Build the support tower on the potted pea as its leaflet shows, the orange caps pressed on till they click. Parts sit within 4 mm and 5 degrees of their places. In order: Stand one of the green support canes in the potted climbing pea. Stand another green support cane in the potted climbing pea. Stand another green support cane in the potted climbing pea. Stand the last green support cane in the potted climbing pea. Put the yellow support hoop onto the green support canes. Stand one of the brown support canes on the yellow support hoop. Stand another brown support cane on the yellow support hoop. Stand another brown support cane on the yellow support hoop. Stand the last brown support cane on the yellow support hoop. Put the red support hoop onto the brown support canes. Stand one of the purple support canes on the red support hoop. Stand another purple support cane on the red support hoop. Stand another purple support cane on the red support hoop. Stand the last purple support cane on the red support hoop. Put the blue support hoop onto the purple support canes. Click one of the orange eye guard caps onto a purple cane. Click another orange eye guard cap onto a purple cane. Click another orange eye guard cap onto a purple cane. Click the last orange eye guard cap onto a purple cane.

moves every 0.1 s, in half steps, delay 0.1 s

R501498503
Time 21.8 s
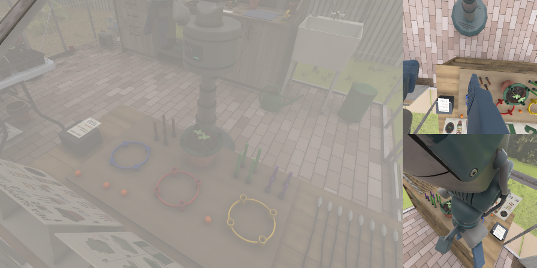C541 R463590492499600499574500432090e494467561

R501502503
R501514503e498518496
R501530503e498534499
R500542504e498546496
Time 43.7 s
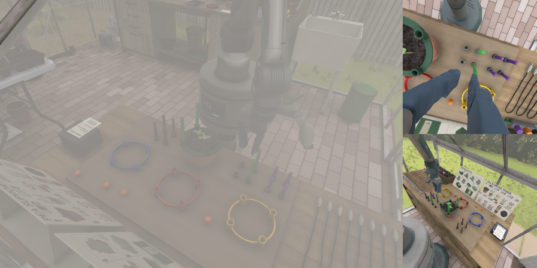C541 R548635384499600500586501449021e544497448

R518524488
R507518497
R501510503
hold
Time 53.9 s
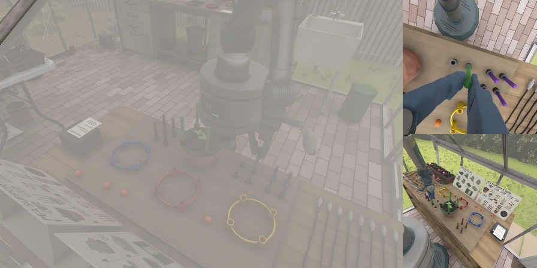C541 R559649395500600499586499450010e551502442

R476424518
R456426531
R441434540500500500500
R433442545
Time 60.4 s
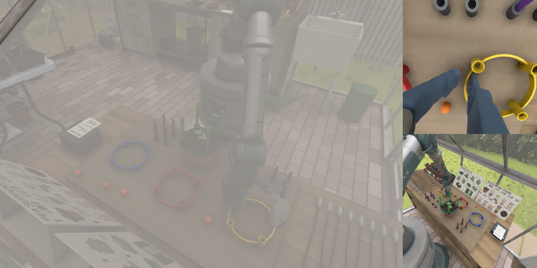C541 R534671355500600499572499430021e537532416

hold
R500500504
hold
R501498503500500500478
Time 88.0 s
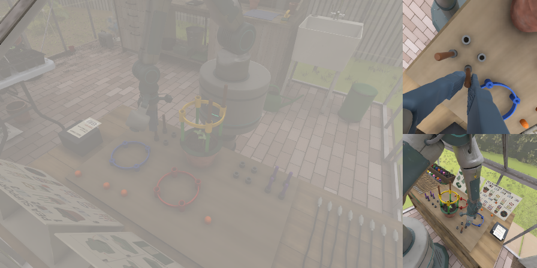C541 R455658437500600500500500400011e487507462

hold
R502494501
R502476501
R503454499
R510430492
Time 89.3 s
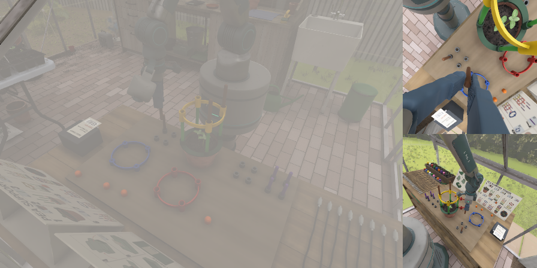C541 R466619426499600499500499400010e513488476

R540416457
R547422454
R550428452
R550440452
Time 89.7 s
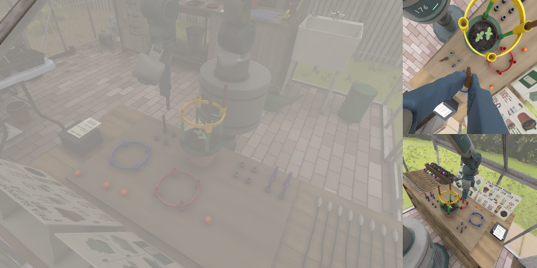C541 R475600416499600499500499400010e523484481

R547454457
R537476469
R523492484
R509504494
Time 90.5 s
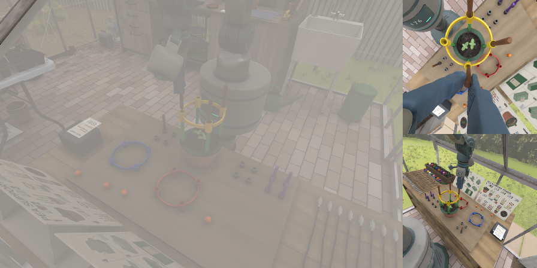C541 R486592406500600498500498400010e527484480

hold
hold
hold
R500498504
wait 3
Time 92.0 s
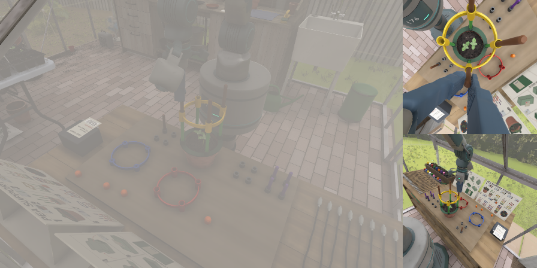C541 R486600406499600499500499400010e525485477

hold
hold
hold
hold
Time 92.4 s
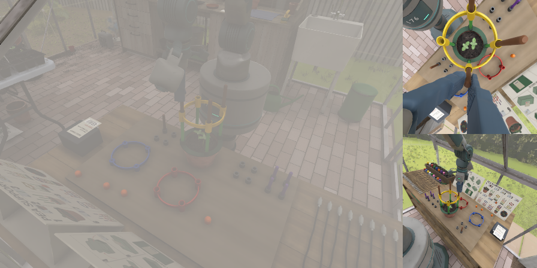C541 R486600406499600499500499400010e525485477

hold
hold
hold
hold
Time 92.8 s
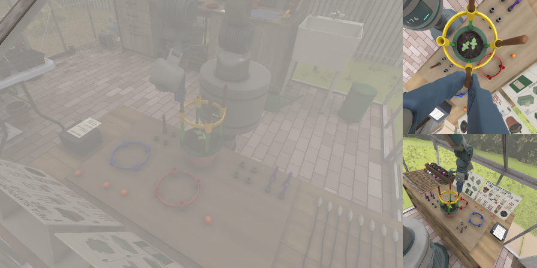C541 R486600406499600499500499400010e525485477

hold
hold
hold
hold
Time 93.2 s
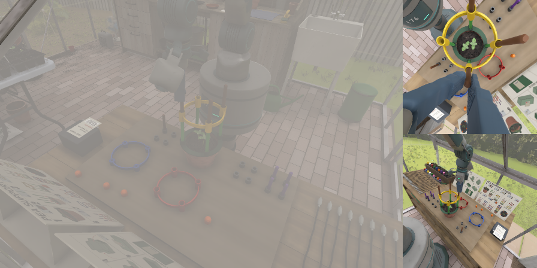C541 R486600406499600499500499400010e525485477

hold
hold
hold
hold
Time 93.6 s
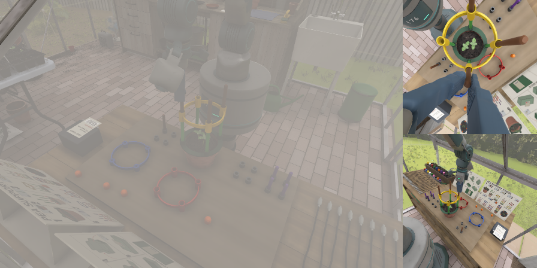C541 R486600406499600499500499400010e525485477

hold
hold
hold
hold
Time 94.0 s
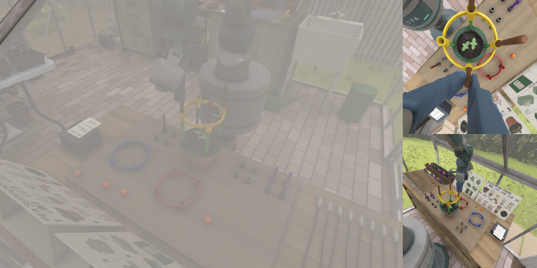C541 R486600406499600499500499400010e525485477

hold
hold
hold
hold
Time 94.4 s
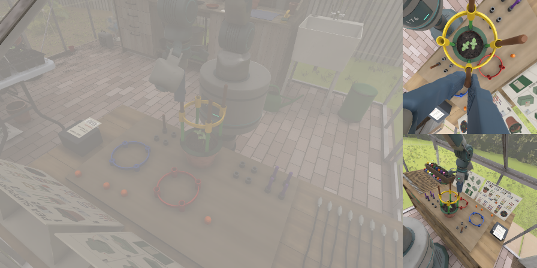C541 R486600406499600499500499400010e525485477

hold
hold
hold
hold
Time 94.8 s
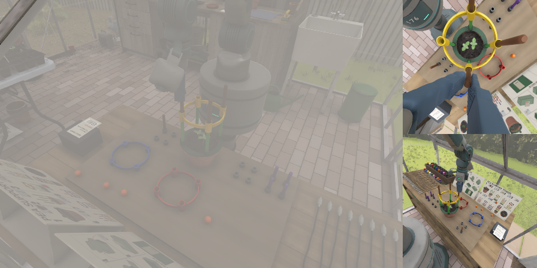C541 R486600406499600499500499400010e525485477

hold
hold
hold
R501500503500500500511
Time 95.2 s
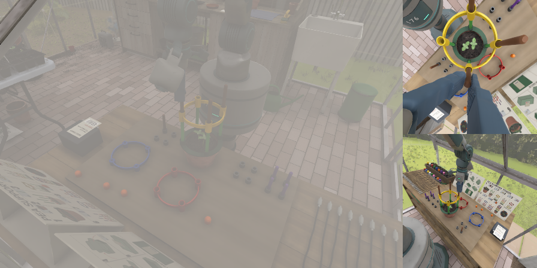C541 R486600406499600499500499400010e525485477

hold
hold
hold
R502490501
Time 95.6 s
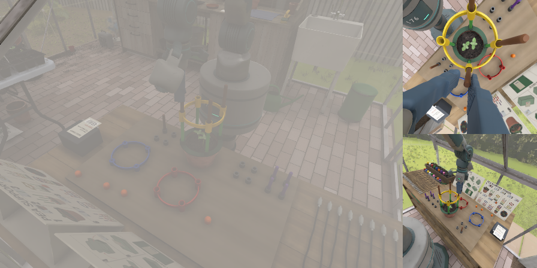C541 R486600406499600499500499400021e525485477

R503468499
R500446500
R497426505
R493426515
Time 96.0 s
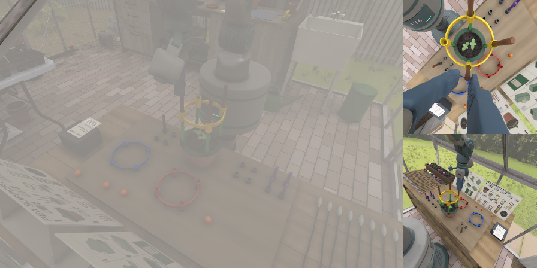C541 R486592406499600499500499400021e527484480

R486454529
R478494541
R469536551
R468564558
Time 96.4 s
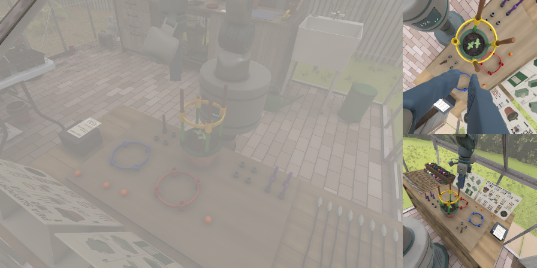C541 R482586412499600499500499400021e529482486

R467578562
R468580560
R466582559
R468584558
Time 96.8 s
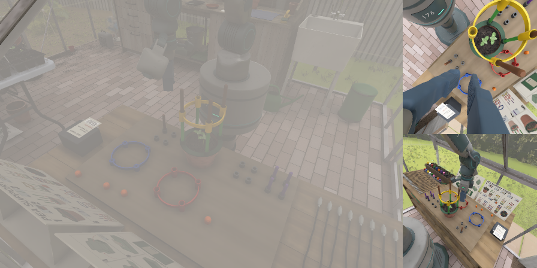C541 R474603425500600499500499400021e525483485

R470586557500502500500
R473586556
R478586557
R482586557
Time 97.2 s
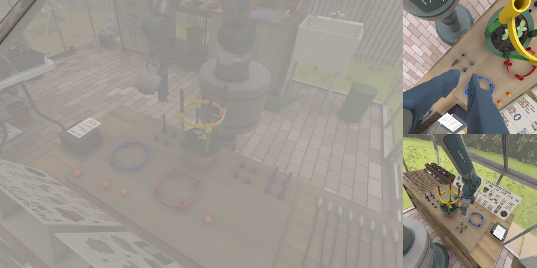C541 R467623437501600499499499400021e515486481

R484582554
R487574546
R493558533
R496540521
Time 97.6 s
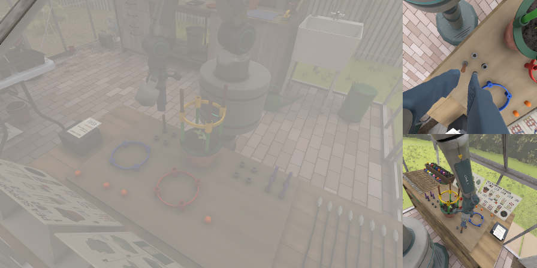C541 R464641448501600499499499400021e501492476

R501524510
R502514501
hold
hold
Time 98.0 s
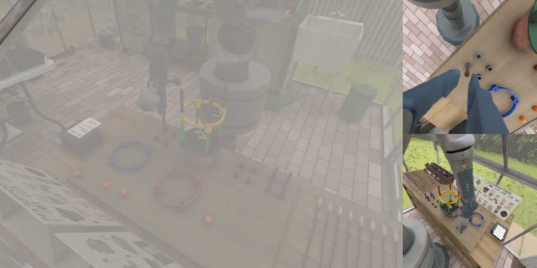C541 R463646450500600499499499400021e496496473

R502496501
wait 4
R503498499
hold
hold
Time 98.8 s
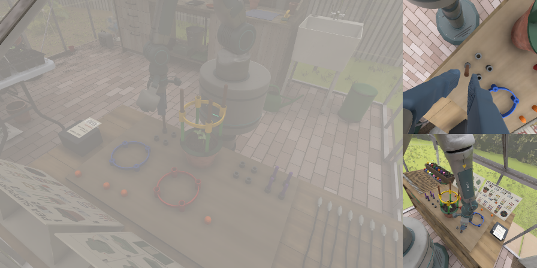C541 R463646449500600499499499400021e496496473

R500514500
R498530499
R500542500
R502544501
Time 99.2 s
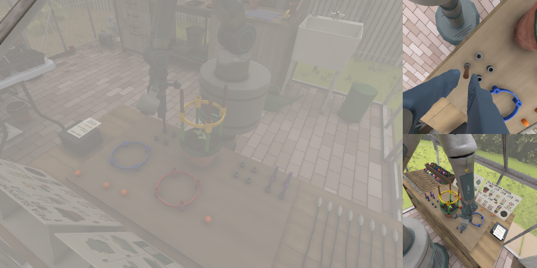C541 R463651449500600499499499400021e493498471

R504534505
R503520507
hold
hold
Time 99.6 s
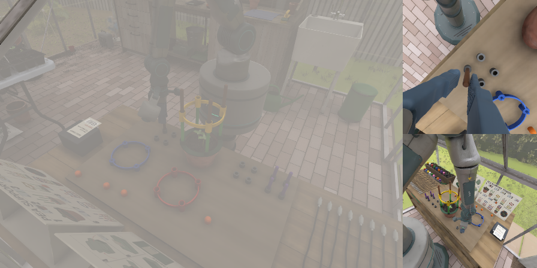C541 R463658450500600499499499400021e488503468

hold
R502498501500500500478
hold
hold
hold
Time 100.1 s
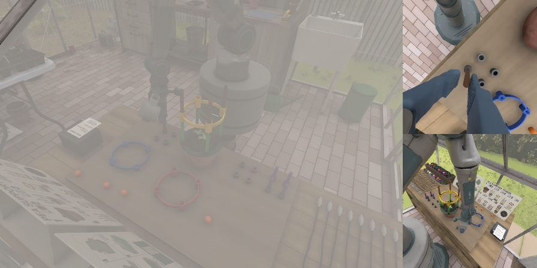C541 R463658450500600499499499400019e487503468

hold
hold
R501486498
R501466498
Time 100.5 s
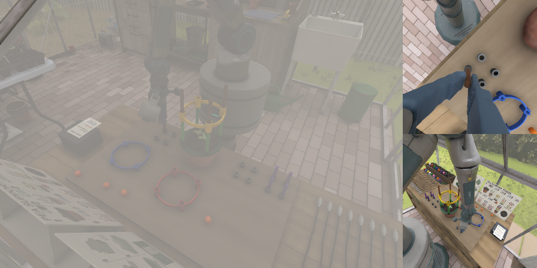C541 R463658450500600499499499400010e487503468

R503440499
R506416499
R506402499500494500500
R507396500500486500500
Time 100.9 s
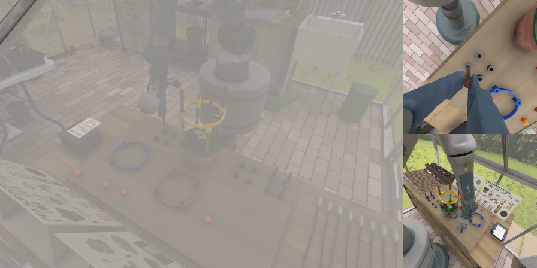C541 R463646450500600499499499400010e496495474

R510396499500478500500
R513396499501472498500
R520398499501468498500
R527400499499468497500
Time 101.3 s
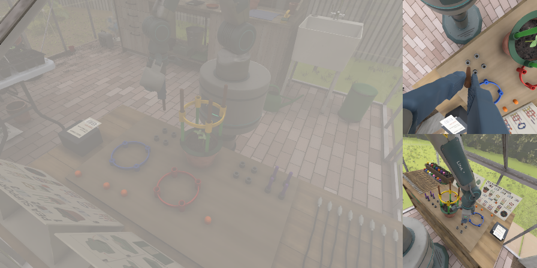C541 R465624449499600499514499401010e514485485

R543406497499468497500
R558416495499468497500
R571428486500468500500
R579438477500468500500
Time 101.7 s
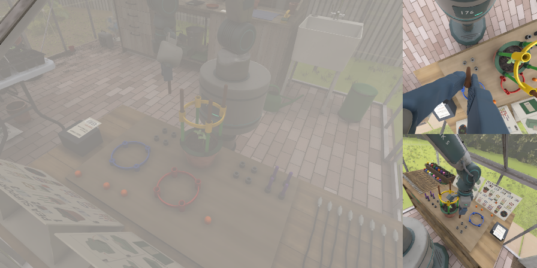C541 R474603449500600498538498407010e531480497

R580450461499468497500
R575462443499468497500
R566474431499468497500
R558480428499470497500
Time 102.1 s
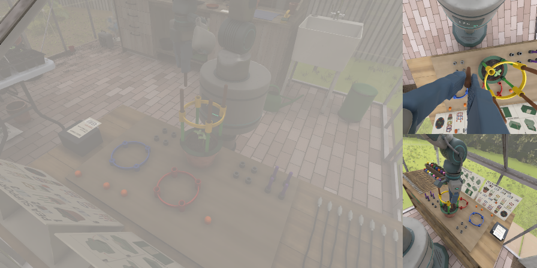C541 R490592441500600498559499419010e541480505

R547490442498480496500
R531500463
R516508482498498499500
R506512494
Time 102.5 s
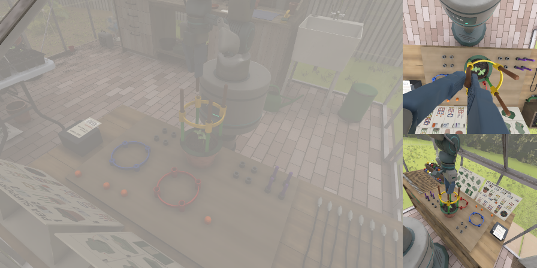C541 R500590428501600498570498429010e539480502

R503510499
R501504503
R501500503
hold
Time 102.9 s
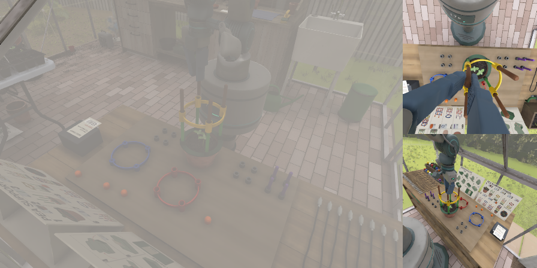C541 R501592427501600498570498429010e538480501

hold
R501510503502500501500
R500522504502500504500
R500526504
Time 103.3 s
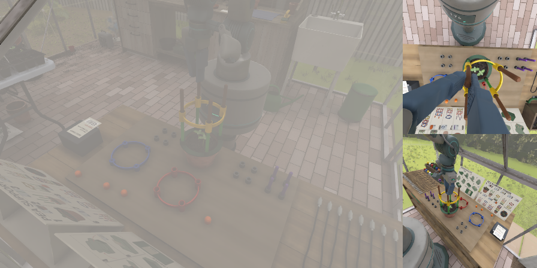C541 R501594427501600499570499429010e538480500

R501524503
R501518503500500500500
R501512503
R501506503
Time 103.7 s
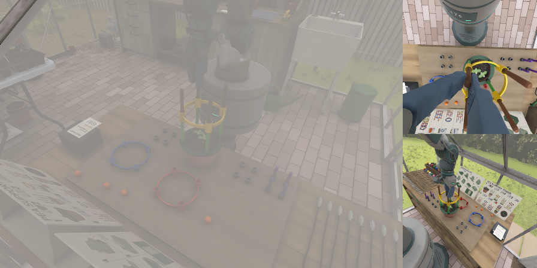C541 R501599427500600499570500429010e536480497

hold
hold
hold
hold
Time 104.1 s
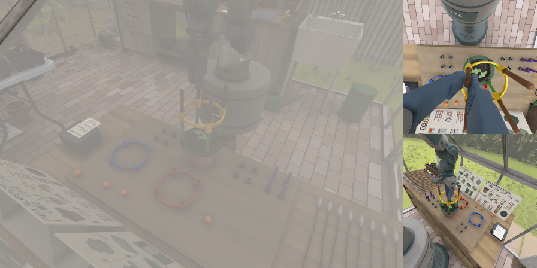C541 R500600427500600499570500429010e536480496

hold
hold
hold
hold
